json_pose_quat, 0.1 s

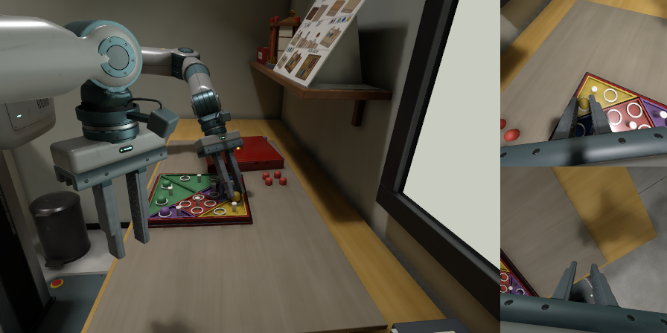R 470 -440 969, 0 0 -100, -64 -76 0, 31. L 654 -105 863, 30 -44 -85, -82 -57 0, 24. Base. Camera 598 -801 1247, 12 91 -40, 99 -12 4
{"right": {"position": [0.470, -0.440, 0.969], "rotation": [0.001, 0.939, -0.343, -0.002], "gripper": 0.031}, "left": {"position": [0.654, -0.105, 0.863], "rotation": [0.127, 0.851, -0.447, 0.245], "gripper": 0.024}, "base": [0.000, 0.000, 0.000]}

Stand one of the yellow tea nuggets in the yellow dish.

{"left": {"position": [0.655, -0.106, 0.860], "rotation": [0.129, 0.852, -0.446, 0.241], "gripper": 0.021}}
